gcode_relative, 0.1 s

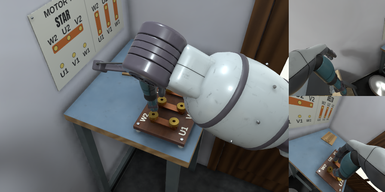R 698 -292 116, 1 0 -100, 22 -98 0, 29, tips 18 33 152, 34 80 154, 9 86 154. L 825 152 330, 0 0 -100, -100 0 0, 119, tips 21 13 152, 30 -130 154, 6 -130 154. Base. Camera 518 105 570, 33 -62 -71, -90 -43 -4

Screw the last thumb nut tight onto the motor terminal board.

T1 G91 G1 X-10.4 Y-10.4 Z16.9 A0.0 B0.0 C0.0 S50.2
T1 M100 (thumb) 0.5 -3.5 0.6
T1 M100 (index) 0.0 4.1 0.5
T1 M100 (middle) 0.1 3.8 0.0
